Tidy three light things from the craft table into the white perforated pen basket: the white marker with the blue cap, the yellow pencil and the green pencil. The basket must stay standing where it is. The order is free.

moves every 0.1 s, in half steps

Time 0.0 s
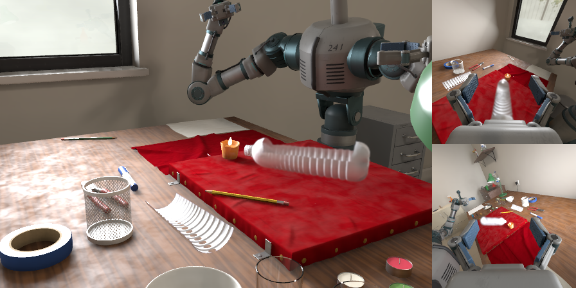C517 R502502602497506400404527505096e486575664 L581523464408508539539490592096e674568487

R500498502 L500496502500500500460
L494498500498500498460
R502498504 L484502497496500494460
L471506490493500489460
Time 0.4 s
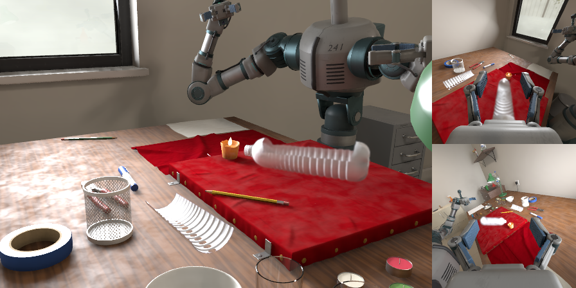C517 R502502602497506400404527505096e486575664 L578523463409511539539491592057e674566486

L453514482489498483471
L445518480489498481500
L447522480489498481500
L451524478489498483500e474452474
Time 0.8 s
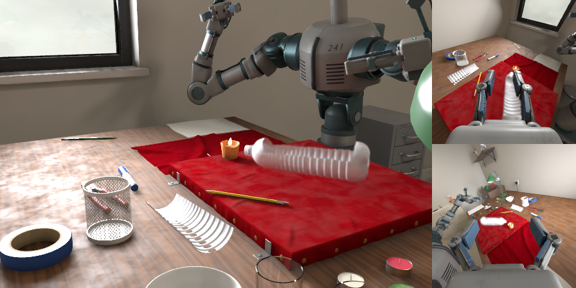C517 R502502602497506400404527505096e486575665 L566528458411527538537493593038e673550480

L448528474487498481500e442494470
L434540471486498475500e412518463
L424552470484498473500
L422558470484498473500
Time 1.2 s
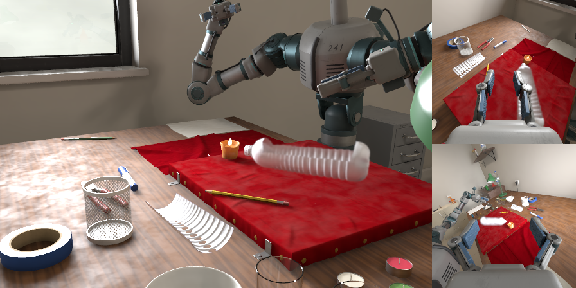C517 R502502602497506400404527505096e486575665 L552539451418547534536496593038e657551473

L428560473486498475500
L430566475486498475500
L432568475486500475500
L436570475486500477500
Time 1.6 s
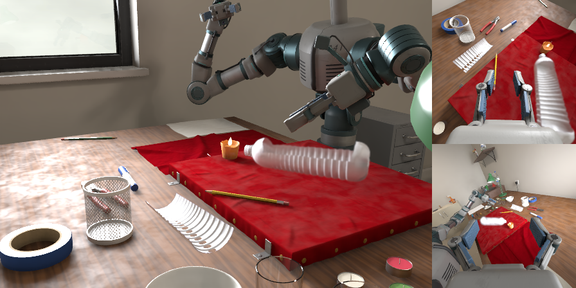C517 R502502602497506400404527505096e486575665 L536554444429564529536498593038e638553469

L441568478488498479500
L451558480489498481500
L463546487491500485500
L475532492495500492500
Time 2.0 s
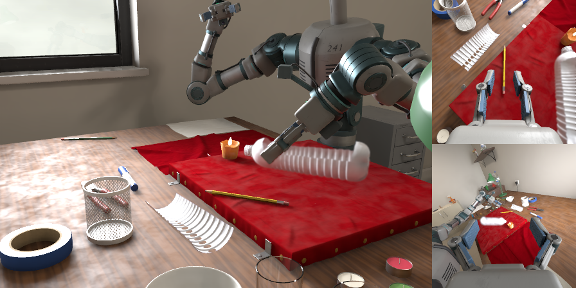C517 R502502603497506400404527505096e486575665 L526567440438574524536500593038e624553469

L486516497496500496500
L496504500
L500498502
hold
hold
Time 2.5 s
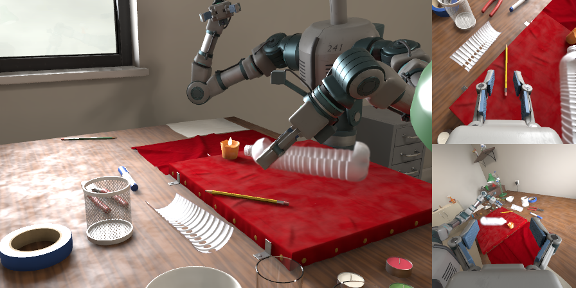C517 R502502603497506400404527505096e486575665 L525569439439575523536500593038e622553470

hold
hold
L502494502
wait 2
L502496502
hold
L502498502
L504510504500498500500
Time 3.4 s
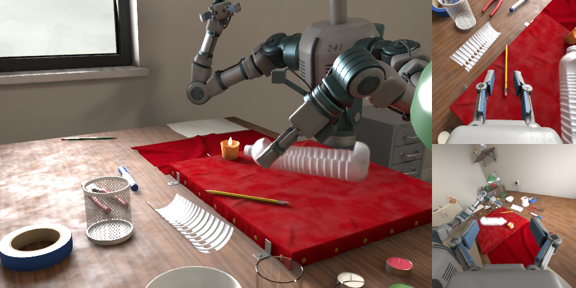C517 R502502603497506400404527505096e486575665 L525568440439575523536500593038e622553470

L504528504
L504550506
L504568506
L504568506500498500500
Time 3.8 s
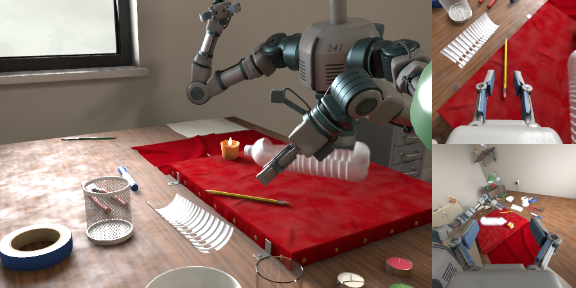C517 R502502603497506400404527505096e486575665 L526579441439576523535500594038e624558471

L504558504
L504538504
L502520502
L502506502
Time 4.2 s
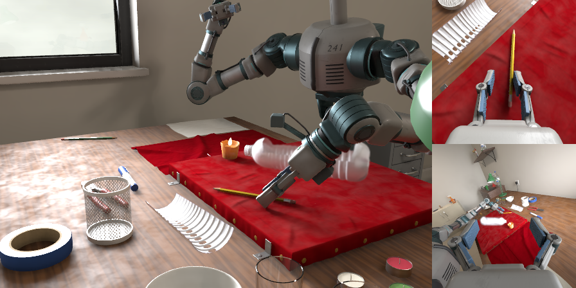C517 R502502603497506400404527505096e486575665 L526589441438575522534500594039e626562472

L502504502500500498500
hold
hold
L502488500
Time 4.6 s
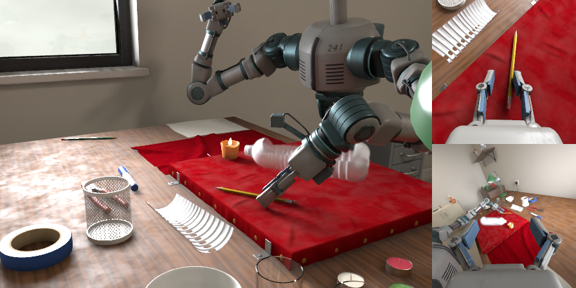C517 R502502603497506400404527505096e486575665 L526589441438575523534500594038e626562472

L502468500
L500438502
L502422504
L502432502
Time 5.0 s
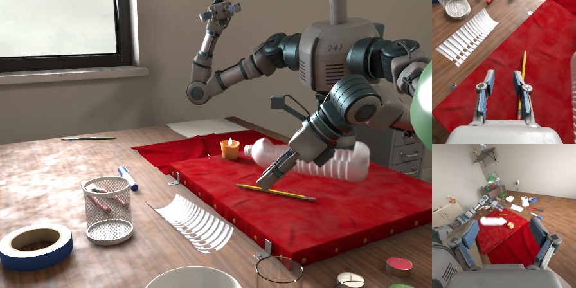C517 R502502603497506400404527505096e486575665 L526578441439576522534500594038e625558470

L502452502
L500476502
hold
hold
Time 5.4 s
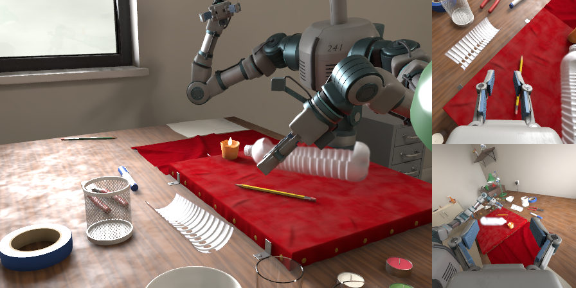C517 R502502603497506400404527505096e486575665 L526572441439576522534500594038e624555470

hold
hold
L520504507500504500500
L539514515500510500500
L557524522500514502500
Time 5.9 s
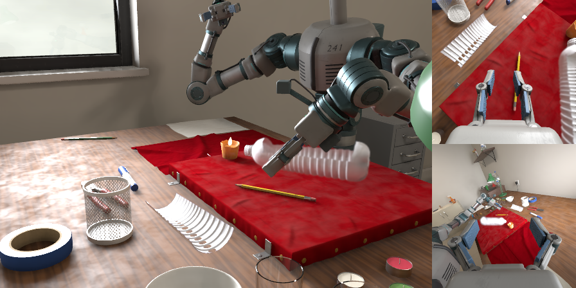C517 R502502603497506400404527505096e486575665 L530574443440576524537500593038e628556470

L564536527500514502500
L547552520500512500500
L523560510
L510550505
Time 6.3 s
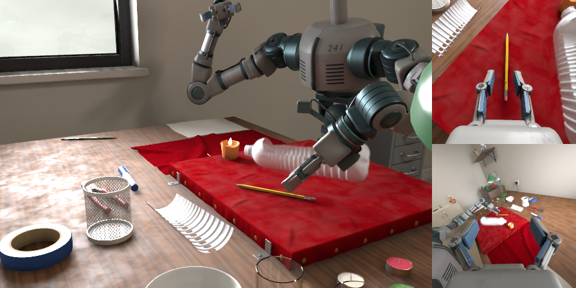C517 R502502603497506400404527505096e486575665 L539585446441576529545500589038e638560471

L504530502
L502510502
hold
hold
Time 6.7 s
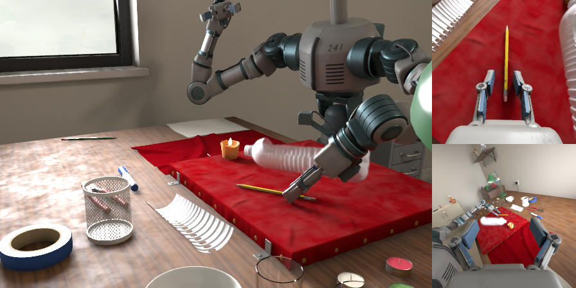C517 R502502603497506400404527505096e486575665 L540589446441575529545500589038e639562472

hold
L502502502500502500462
hold
hold
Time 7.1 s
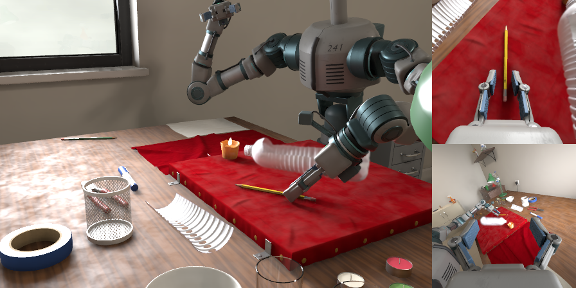C517 R502502603497506400404527505096e486575665 L540588447441575530545500589024e639562472

hold
L498504500
hold
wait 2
L498492500
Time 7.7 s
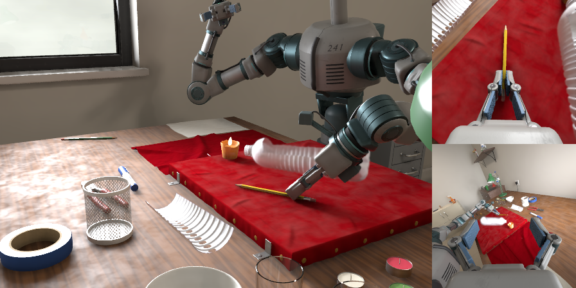C517 R502502603497506400404527505096e486575665 L540589447441575530546500589006e639562472

L498476500
L500452502
L502432502
L502416502
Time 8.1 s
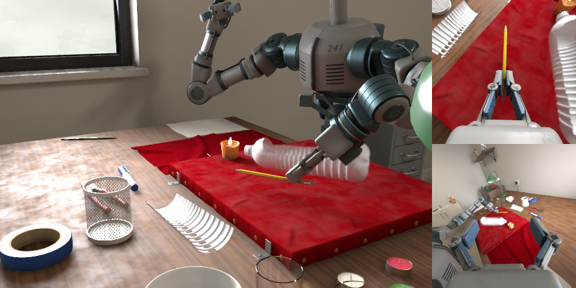C517 R502502603497506400404527505096e486575665 L540578446441575530545500589006e638559471

L502404502
L502398502
L502400504
L500412504
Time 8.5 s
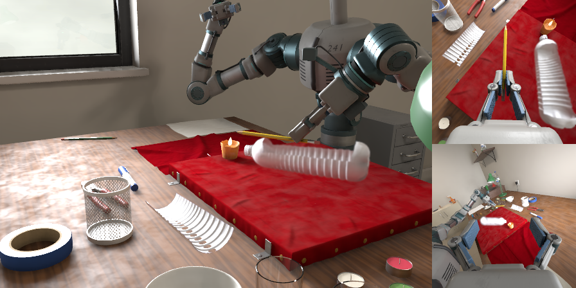C517 R502502603497506400404527505096e486575665 L540557446441575530545500589006e634551469

L500428502
L502448502
L502466502
L502482502
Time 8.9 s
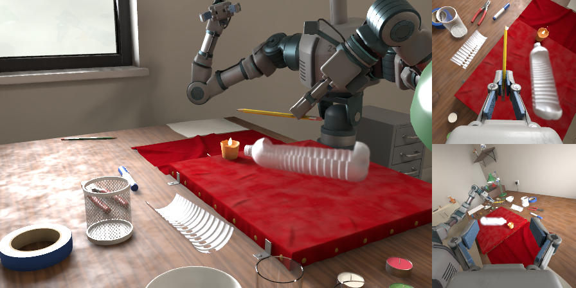C517 R502502603497506400404527505096e486575665 L540547446442575530545500589006e631546468

hold
hold
B500500499
B502502492
B506505480
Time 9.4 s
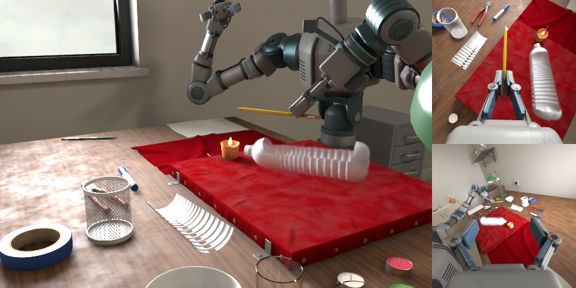C517 R502502603496506400404527506096e486575665 L539547447442575530546500589006e629545467

B510508465
B514510452
B517512442
B519514434
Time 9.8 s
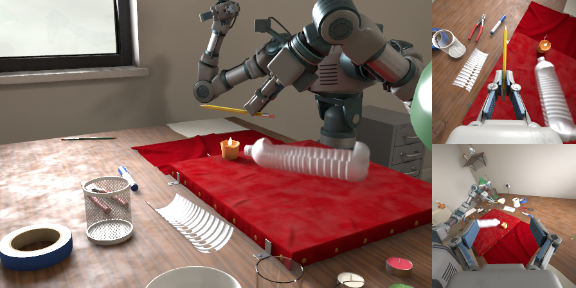C517 R500502611482506402406527519096e493575675 L514547451447575538558500581006e607545459

B520515431
B521515429
B521514431
B519513435
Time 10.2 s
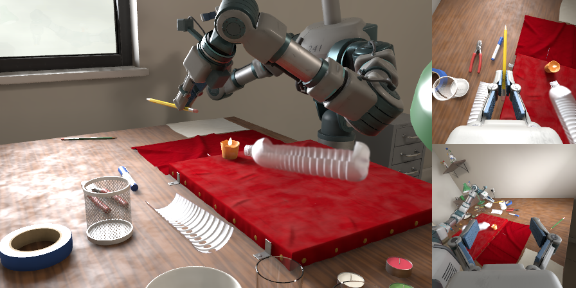C517 R500502623461506408412527539096e507575687 L479547464456575549574500567006e571545451

B516511444
B513509455
B509507468
L502496502 B505504482
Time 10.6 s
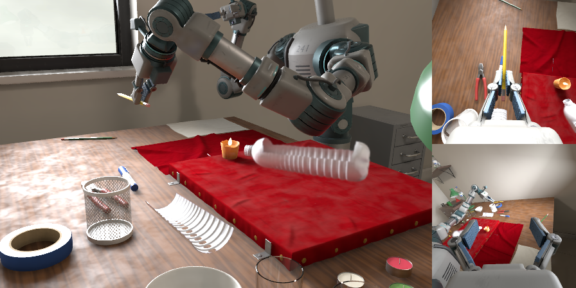C517 R501502632449506415418527551096e517575694 L458547477464576554583500556006e547545451

hold
hold
hold
hold
